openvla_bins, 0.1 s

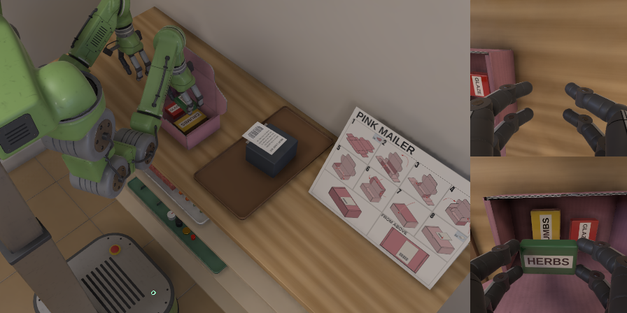R -156 -174 1557, 8 54 84, -69 -58 44, 65, tips 18 -41 146, 18 41 146, -18 40 146, -18 -41 146. L -326 -285 1670, 13 69 71, -68 -46 57, 38, tips 18 27 147, 18 -27 146, -18 -27 146, -18 27 147. Base. Camera 2110, 0 -60 -80

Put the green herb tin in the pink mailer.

128 127 128 128 128 128 102 128 128 128 128 128 128 128 128 128 128 128 128 128 128 128 128 128 128 76 128 128 128 128 128 128 128 128 128 128 128 128 128 128 128
